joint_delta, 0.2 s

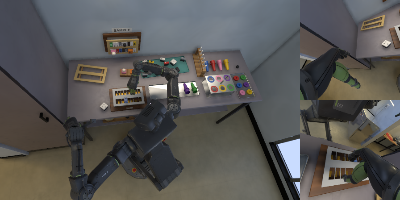R joints 83 45 -66 100 122 -95 -62, 386 -141 110, 0 -2 -100, -56 83 -1, 56, tips 15 11 124, 23 82 125, 6 82 125, -10 40 66, -22 39 59. L joints 35 116 10 119 117 -84 30, 303 356 306, 0 0 -100, -100 0 0, 96, tips 15 12 123, 21 -106 124, 4 -106 125, -13 -107 122, -28 -104 102. Torso joints 335. Base. Camera -131 301 1377, 26 -35 -90, -63 -77 11

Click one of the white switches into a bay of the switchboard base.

R497623505519499538545500t500500500m500500500r500500500l500500500 L498502503495502498497500 T497 B500500500
